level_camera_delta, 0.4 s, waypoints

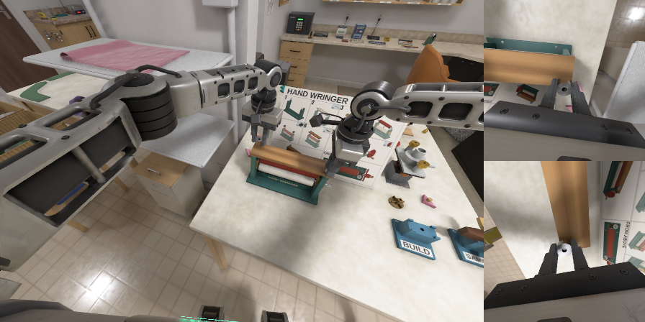R 256 370 304, 0 100 0, 33 0 94, 25. L 59 370 430, -1 100 -1, -86 0 50, 26. Base. Head 4 48. Camera 544, 0 74 67, 100 0 0

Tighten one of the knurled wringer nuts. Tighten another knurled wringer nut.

R500500499500610500495 L501500501500610500493 B500500500
